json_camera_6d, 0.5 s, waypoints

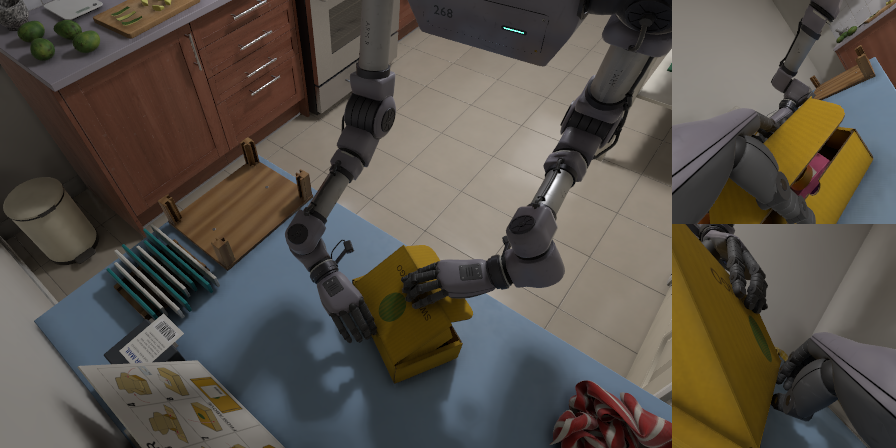R 67 224 972, 45 85 27, 28 15 -95, 12, tips 15 33 125, 22 60 126, 5 60 126, -12 61 121, -31 62 110. L 204 141 951, -33 57 75, 94 26 22, 96, tips 17 11 123, 27 -111 122, 5 -108 125, -16 -103 122, -39 -97 106. Base. Camera 963, -6 -63 -78
{"right": {"position": [0.067, 0.224, 0.972], "rotation": [0.847, -0.505, 0.166, 0.278, 0.153, -0.948], "gripper": 0.012, "thumb": [0.015, 0.033, 0.125], "index": [0.022, 0.060, 0.126], "middle": [0.005, 0.060, 0.126], "ring": [-0.012, 0.061, 0.121], "little": [-0.031, 0.062, 0.110]}, "left": {"position": [0.204, 0.141, 0.951], "rotation": [0.073, -0.779, 0.623, 0.940, 0.263, 0.218], "gripper": 0.096, "thumb": [0.017, 0.011, 0.123], "index": [0.027, -0.111, 0.122], "middle": [0.005, -0.108, 0.125], "ring": [-0.016, -0.103, 0.122], "little": [-0.039, -0.097, 0.106]}, "base": [0.000, 0.000, 0.000]}

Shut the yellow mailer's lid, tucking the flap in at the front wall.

{"right": {"position": [0.069, 0.223, 0.973], "rotation": [0.845, -0.508, 0.167, 0.279, 0.153, -0.948], "gripper": 0.013, "thumb": [0.015, 0.033, 0.125], "index": [0.022, 0.061, 0.125], "middle": [0.005, 0.061, 0.125], "ring": [-0.012, 0.062, 0.122], "little": [-0.031, 0.062, 0.110]}, "left": {"position": [0.194, 0.150, 0.952], "rotation": [0.080, -0.778, 0.623, 0.944, 0.259, 0.203], "gripper": 0.095, "thumb": [0.012, 0.011, 0.123], "index": [0.026, -0.099, 0.127], "middle": [0.005, -0.107, 0.125], "ring": [-0.017, -0.106, 0.122], "little": [-0.040, -0.102, 0.103]}, "base": [0.000, 0.000, 0.000]}
